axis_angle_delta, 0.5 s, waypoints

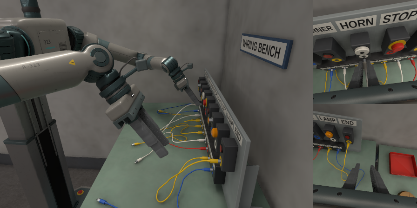R 622 -392 320, 57 1 -82, 1 -100 0, 35. L 758 192 204, 58 1 -81, 1 -100 0, 12. Base. Camera 667 -794 607, -13 91 -38, 99 12 -3

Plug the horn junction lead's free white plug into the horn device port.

right position: -0.1 0.0 0.0
left position: 0.9 0.0 0.1; rotation: -0.13 -0.99 0.08 0.2; gripper: 0.0
base: 0.0 0.0 0.0
